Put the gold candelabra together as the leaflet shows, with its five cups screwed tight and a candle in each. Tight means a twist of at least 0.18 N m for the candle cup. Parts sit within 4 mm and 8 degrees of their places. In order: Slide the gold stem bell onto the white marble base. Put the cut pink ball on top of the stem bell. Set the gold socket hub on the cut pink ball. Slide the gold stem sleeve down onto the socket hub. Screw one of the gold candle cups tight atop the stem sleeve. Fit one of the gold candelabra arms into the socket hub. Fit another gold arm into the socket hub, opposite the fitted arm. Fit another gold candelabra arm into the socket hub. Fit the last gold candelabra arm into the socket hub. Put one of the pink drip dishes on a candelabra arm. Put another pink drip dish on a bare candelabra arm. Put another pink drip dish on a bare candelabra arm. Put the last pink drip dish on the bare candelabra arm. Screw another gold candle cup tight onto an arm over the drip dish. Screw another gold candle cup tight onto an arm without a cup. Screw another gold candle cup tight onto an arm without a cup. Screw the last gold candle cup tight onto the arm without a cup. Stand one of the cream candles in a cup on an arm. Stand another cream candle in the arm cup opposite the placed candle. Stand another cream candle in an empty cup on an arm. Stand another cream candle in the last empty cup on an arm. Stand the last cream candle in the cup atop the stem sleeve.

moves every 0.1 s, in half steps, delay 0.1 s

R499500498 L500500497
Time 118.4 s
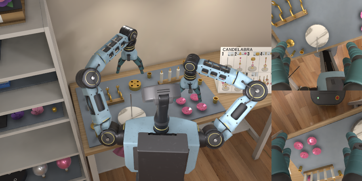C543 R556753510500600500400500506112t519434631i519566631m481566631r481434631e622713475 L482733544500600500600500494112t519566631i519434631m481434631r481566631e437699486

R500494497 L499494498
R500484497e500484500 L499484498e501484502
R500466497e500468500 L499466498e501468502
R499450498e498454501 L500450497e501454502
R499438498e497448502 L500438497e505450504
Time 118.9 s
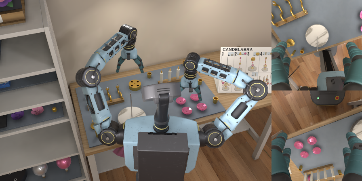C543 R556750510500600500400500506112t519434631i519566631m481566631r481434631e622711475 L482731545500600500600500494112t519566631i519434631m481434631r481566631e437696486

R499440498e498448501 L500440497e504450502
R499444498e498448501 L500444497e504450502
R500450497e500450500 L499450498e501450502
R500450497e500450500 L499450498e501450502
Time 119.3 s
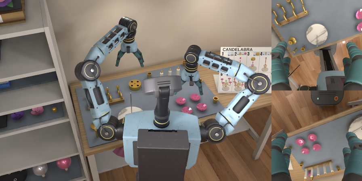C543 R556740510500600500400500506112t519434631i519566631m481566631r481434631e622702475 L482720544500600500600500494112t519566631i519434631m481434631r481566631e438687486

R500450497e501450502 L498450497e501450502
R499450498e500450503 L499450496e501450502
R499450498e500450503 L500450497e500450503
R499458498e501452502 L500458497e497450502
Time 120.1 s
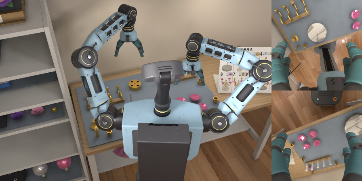C543 R556725510500600500400500506112t519434631i519566631m481566631r481434631e622685475 L482705544500600500600500494112t519566631i519434631m481434631r481566631e437671486

hold
hold
B500499502
B501496509
B502491521
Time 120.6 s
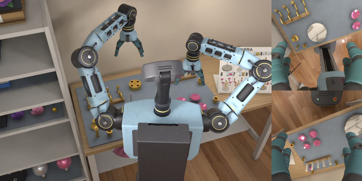C543 R556725510500600500400500506112t519434631i519566631m481566631r481434631e622685475 L482705544500600500600500494112t519566631i519434631m481434631r481566631e437671486

B503485533
B504480544
R503500498 B505476553
B506473562
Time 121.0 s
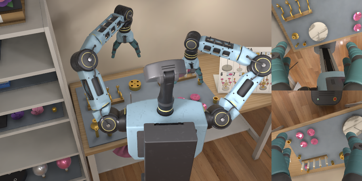C543 R554725514500600500400500497112t519434631i519566631m481566631r481434631e624685486 L477705542500600500600500503112t519566631i519434631m481434631r481566631e438671479

B507470568
B508468574
B508467577
B508466579
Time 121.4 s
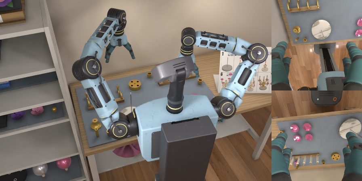C543 R550725522500600500403500477112t519434631i519566631m481566631r481434631e623685509 L469705534500600500597500523112t519566631i519434631m481434631r481566631e443671465

B508466578
B508466576
B508468572
B507471567
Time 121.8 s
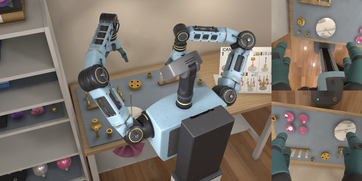C543 R543725531500600500411500455112t519434631i519566631m481566631r481434631e617685535 L461705524500600500589500545112t519566631i519434631m481434631r481566631e452671451

L500500497 B506474559
B504478551
B503482541
B503487530
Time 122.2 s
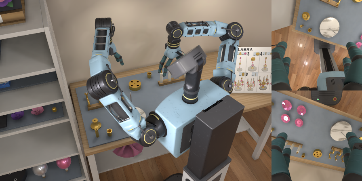C543 R536725537500600499420500439112t519434631i519566631m481566631r481434631e608685554 L457705515500600500580500561112t519566631i519434631m481434631r481566631e461671441

B502492518
hold
hold
hold
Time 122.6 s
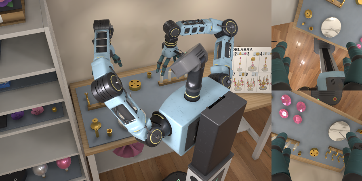C543 R533725538500600499424500435112t519434631i519566631m481566631r481434631e605685560 L456705512500600500576500565112t519566631i519434631m481434631r481566631e465671438

hold
hold
hold
L500518503t500493500i500507500m500507500r500493500e487510502
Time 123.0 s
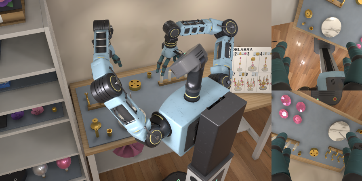C543 R533725538500600500424500435112t519434631i519566631m481566631r481434631e605685560 L456705512500600500576500565112t519566631i519434631m481434631r481566631e465671438

L495540504500504500500t500488500i500512500m500512500r500488500e468522501
L482574503499510498500t500488500i500512500m500512500r500488500e447542500
L468602501496518498500t500489500i500511500m500511500r500489500
L458628501494526495500t500489500i500511500m500511500r500489500
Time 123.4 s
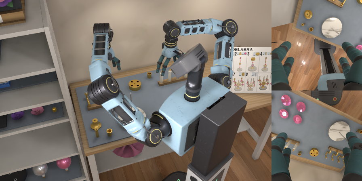C543 R533725538500600500424500435112t519434631i519566631m481566631r481434631e605685560 L455712512500600499577500563096t519555631i519444631m481444631r481556631e460674438

L454640502494532495500t500489500i500511500m500511500r500489500
L454646502491534494500t500489500i500511500m500511500r500489500
L453646501492536496500t500489500i500511500m500511500r500489500
L453646501492536496500t500489500i500511500m500511500r500489500
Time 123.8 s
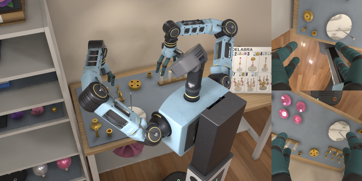C543 R533725538500600500424500435112t519434631i519566631m481566631r481434631e605685560 L447736513503600494587500549071t519542631i519456631m481456631r481544631e450684440

L453646501492536496500t500495500i500510500m500510500r500490500e460574530
L454646502490536497500t500495500i500505500m500505500r500495500e463584533
L454646502492534499500t500499500i500501500m500501500r500499500
L454638502492532499500t500493499i500508499m500508499r500492499
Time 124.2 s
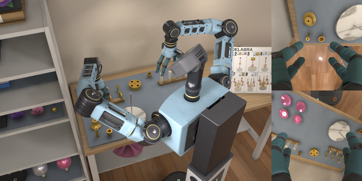C543 R533725538500600500424500435112t519434631i519566631m481566631r481434631e605685560 L438763514504599487596500528051t519533631i519467632m481467632r481533631e443697445

L458626501493530500500t500499500i500501500m500501500r500499500
L467600500494526502500t500494499i500509499m500509499r500491499
L478570501497518502500t500502500i500499500m500499500r500501500
L488538501498510501500
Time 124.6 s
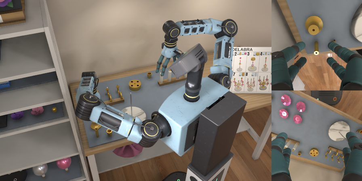C543 R533725538500600500424500435112t519434631i519566631m481566631r481434631e605685560 L430786514502598481600500509043t519529631i519470631m481470631r481530631e440709452

hold
hold
hold
hold
hold
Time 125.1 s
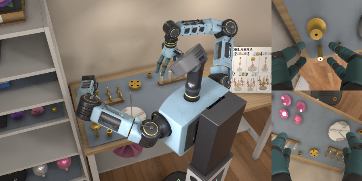C543 R533725538500600500424500435112t519434631i519566631m481566631r481434631e605685560 L429791514501598480600500505045t519531631i519469631m481469631r481531631e440712453

L500498497
L502498496
hold
hold
L502498499
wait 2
L502516499
L500536497e495530504
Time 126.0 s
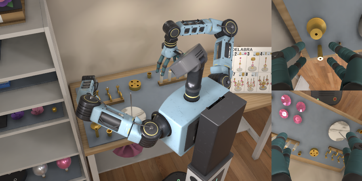C543 R533725538500600500424500435112t519434631i519566631m481566631r481434631e605685560 L429791514501598480600500505045t519531631i519469631m481469631r481531631e440712453

L500560497
L500570497
L500566497
L502550499
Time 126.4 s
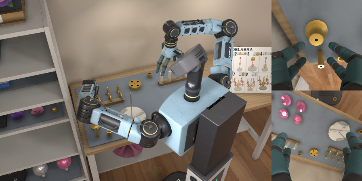C543 R533725538500600500424500435112t519434631i519566631m481566631r481434631e605685560 L428800514501598480600500505045t519531631i519469631m481469631r481531631e439718454

L502528499
L502512499
hold
hold
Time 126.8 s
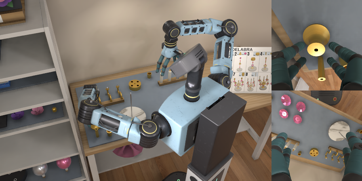C543 R533725538500600500424500435112t519434631i519566631m481566631r481434631e605685560 L428807514501598480600500505045t519531631i519469631m481469631r481531631e439721456

hold
Lt500488500i500512500m500512500r500488500
hold
Lt500488500i500512500m500512500r500488500
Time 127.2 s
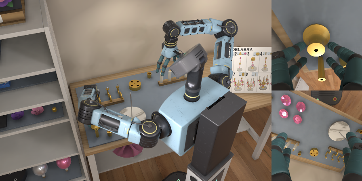C543 R533725538500600500424500435112t519434631i519566631m481566631r481434631e605685560 L428807514501598480600500505035t519525631i519474631m481474631r481526631e439721456

hold
Lt500495498i500509497m500508497r500492497
Lt500488495i500522491m500518492r500482492
Lt500481490i500532483m500527485r500473485
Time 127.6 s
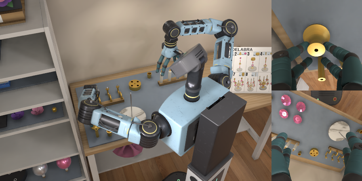C543 R533725538500600500424500435112t519434631i519566631m481566631r481434631e605685560 L428807514501598480600500505025t519520631i519479632m481485630r481515630e439721456

Lt500481491i500530484m500521488r500479488
L502488499t500481492i500530486m500513493r500487493
L503470498t500487497i500520493m500504499r500496499
L509442498500496500500t500490498i500516495m500501501r500500501
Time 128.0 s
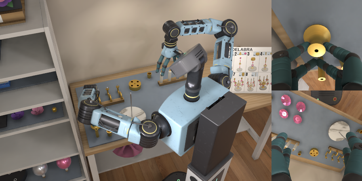C543 R533725538500600500424500435112t519434631i519566631m481566631r481434631e605685560 L428806514501598480600500505022t519519630i519480631m481495626r481505626e439721456

L518414501500488500500
L528388504500476500500i500517494r500498500
L538370507500462500500t500487496i500521493m500505498r500495498
L546362508500452500500t500485495i500524491m500508496r500491496e512438489
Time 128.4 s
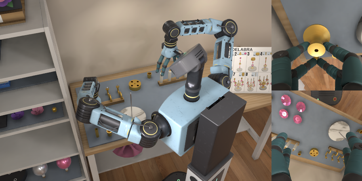C543 R533725538500600500424500435112t519434631i519566631m481566631r481434631e605685560 L432790514502598481599500514023t519519631i519480631m481493627r481507627e439715453

L550358510499446498500t500483493i500527488m500511494r500489494e517436489
L554360509499444498500t500482493i500530486m500513493r500487493e520438493
L560362510499442498500t500480491i500532484m500516491r500484491e522442496
L574370512499442498500t500479491i500534482m500517490r500483490e524446499
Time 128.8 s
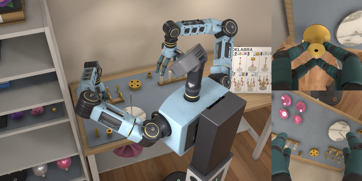C543 R533725538500600500424500435112t519434631i519566631m481566631r481434631e605685560 L440766516509598483589500545022t519518631i519480631m481495627r481506627e441704450

L589382515499444498500e528448504
L605408519499444498500e530454510
L620440522499446498500e531460514
L632470525500446497500e530466520
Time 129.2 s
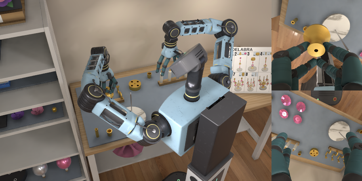C543 R533725538500600500424500435112t519434631i519566631m481566631r481434631e605685560 L456746519514598487568500573022t519518630i519480631m481495627r481505627e446694450

L641488526500446497500e534468525
L641498526500446497500
L634502524500448500500
L610510519502456499500
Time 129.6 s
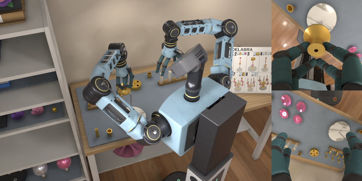C543 R533725538500600500424500435112t519434631i519566631m481566631r481434631e605685560 L481744524518598492541500591022t519518630i519480631m481495627r481505627e452688453

L578520513502466499500
L545522506500478497500
L521514501500488497500
hold
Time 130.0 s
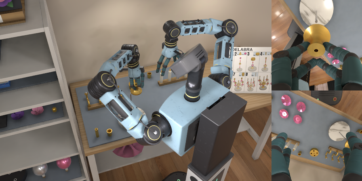C543 R533725538500600500424500435112t519434631i519566631m481566631r481434631e605686560 L494747527519598496522500597022t519518630i519480631m481495627r481505627e457685458

hold
hold
hold
L496500498
L492500499
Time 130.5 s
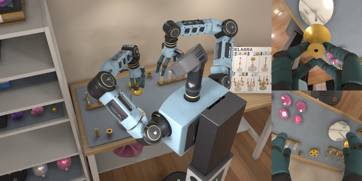C543 R533725538500600500424500435112t519434631i519566631m481566631r481434631e605686560 L494748527520598496521500598022t519518630i519480631m481495627r481505627e457685458

L487502500498500501500
L487502500
L488502501
L488500501
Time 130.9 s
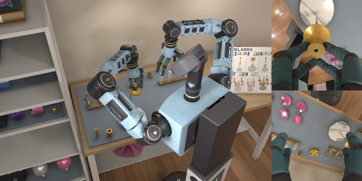C543 R533725538500600500424500435112t519434631i519566631m481566631r481434631e605686560 L492748527519598495521500598022t519518630i519480631m481495627r481505627e456685458

L488500501
L487500500498500501500
L487502500
L487502500
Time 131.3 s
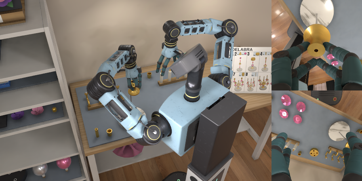C543 R533725538500600500424500435112t519434631i519566631m481566631r481434631e605686560 L490749528519598495521501598022t519518630i519480631m481495627r481505627e456686458

L489502498
L489500498
L490500500
L488502501498500501500
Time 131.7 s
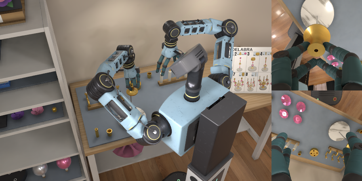C543 R533725538500600500424500435112t519434631i519566631m481566631r481434631e605686560 L487749528519598494521501598022t519518630i519480631m481495627r481505627e455687458

L490504500
L493506500
L496510498
L499510498
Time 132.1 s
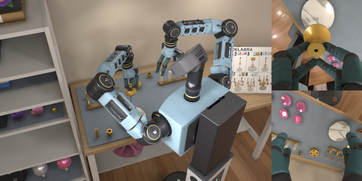C543 R533725538500600500424500435112t519434631i519566631m481566631r481434631e605686560 L486750529519598494521502598022t519518630i519480631m481495627r481505627e455687459

L500512497
L500510497
L500512497500500500500e501500504
L500510497e501500504
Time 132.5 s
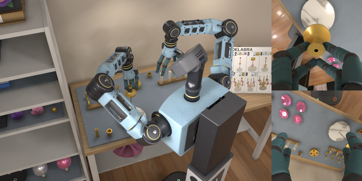C543 R533725538500600500424500435112t519434631i519566631m481566631r481434631e605686560 L486753529519598494521502598022t519518630i519480631m481495627r481505627e455688459

L500512497e501502504
L500510497e500504503
L500508497
hold
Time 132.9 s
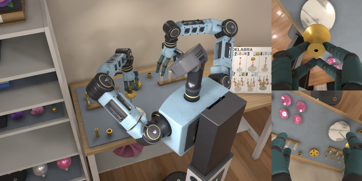C543 R533725538500600500424500435112t519434631i519566631m481566631r481434631e605685560 L485755529519598493521502598022t519518630i519480631m481495627r481505627e455688459

hold
hold
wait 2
L499506498500500493500
L499516498498500487500
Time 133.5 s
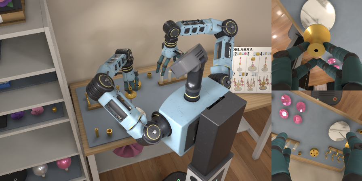C543 R533725538500600500424500435112t519434631i519566631m481566631r481434631e605685560 L486755529519598493521502598022t519518630i519480631m481495627r481505627e455688459

L497526500496500478500
L496532498495498476500
L494534499495498474500
L496536498495500474500
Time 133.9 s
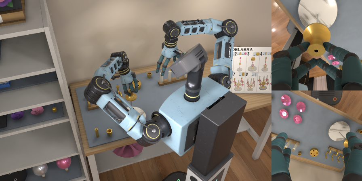C543 R533725538500600500424500435112t519434631i519566631m481566631r481434631e605685560 L485760529531594491521502598022t519518630i519480631m481495627r481505627e451693460

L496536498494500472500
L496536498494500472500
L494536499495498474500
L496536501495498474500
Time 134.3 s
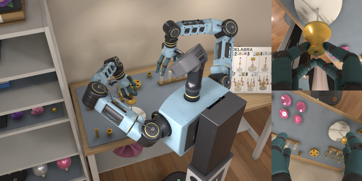C543 R533725538500600500424500435112t519434631i519566631m481566631r481434631e605685560 L485766529547587487522502598021t519518630i519481631m481495627r481505627e447702461

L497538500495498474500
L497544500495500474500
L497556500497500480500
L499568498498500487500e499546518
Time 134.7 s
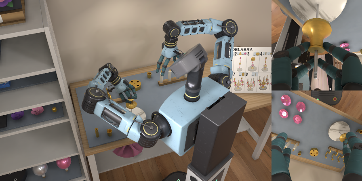C543 R533725538500600500424500435112t519434631i519566631m481566631r481434631e605685560 L484774529561578485521502598015t519515630i519484630m481495627r481505627e445711463

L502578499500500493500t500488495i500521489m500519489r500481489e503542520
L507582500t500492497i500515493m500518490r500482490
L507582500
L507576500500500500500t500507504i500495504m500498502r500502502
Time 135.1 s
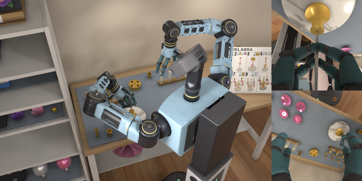C543 R533725538500600500424500435112t519434631i519566631m481566631r481434631e605685560 L483787529565575484522502598000t519505626i519496626m481495627r481505627e445719465

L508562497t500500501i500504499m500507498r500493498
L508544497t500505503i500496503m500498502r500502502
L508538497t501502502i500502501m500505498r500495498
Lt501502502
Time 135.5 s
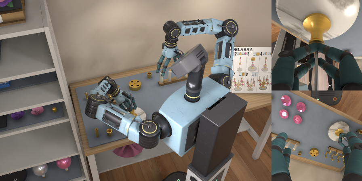C543 R534725537500600500424500435112t519434631i519566631m481566631r481434631e605685560 L483793529564575485521501598000t517505626i519496625m481493629r481507629e445723467

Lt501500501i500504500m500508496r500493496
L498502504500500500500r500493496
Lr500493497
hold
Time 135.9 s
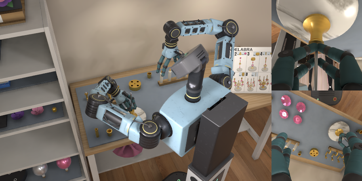C543 R533725538500600500424500435112t519434631i519566631m481566631r481434631e605685560 L483793529563576485522501598000t517506627i519495626m481494628r481506628e446723467

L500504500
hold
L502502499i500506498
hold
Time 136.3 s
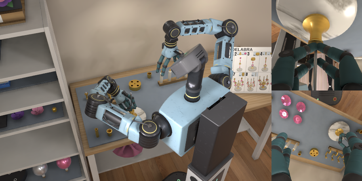C543 R533725538500600500424500435112t519434631i519566631m481566631r481434631e605685560 L483793530564575485521501598000t518506627i519494627m481494628r481506628e445723467

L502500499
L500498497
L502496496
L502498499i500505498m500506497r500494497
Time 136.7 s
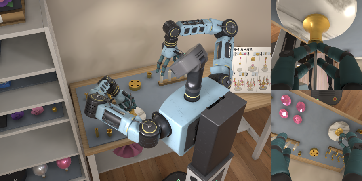C543 R533725538500600500424500435112t519434631i519566631m481566631r481434631e605685560 L483793530564575485521501598000t518507628i519495627m481494628r481506628e445723467

hold
Lm500507497
Lt500497499i500506498r500493497
L502500499i500505498
Lt500503501i500498501m500500499r500501500
Lt500514503i500485503m500486502r500514502
Lt500522503i500476503m500477503r500523503
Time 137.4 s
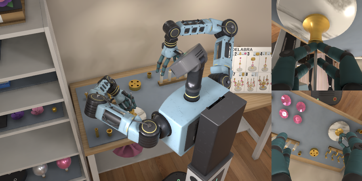C543 R533725538500600500424500435112t519434631i519566631m481566631r481434631e605685560 L483793530564575485521501598000t518508628i519494628m481493628r481507629e445723467

Lt500520502i500476502m500478502r500521502
Li500478501m500486501r500514501
Li500491501
Li500498500
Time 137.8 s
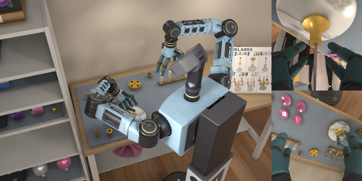C543 R533725538500600500424500435112t519434631i519566631m481566631r481434631e605685560 L483793530564575485521501598044t518530631i519469631m481472631r481528631e445723467

hold
Li500502500m500499500
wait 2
R510500513t500512500i500488500m500488500r500512500 L500498497
R518500534500502500500 L502498496
R534500565501510502500t500511500i500489500m500489500r500511500 L502496496
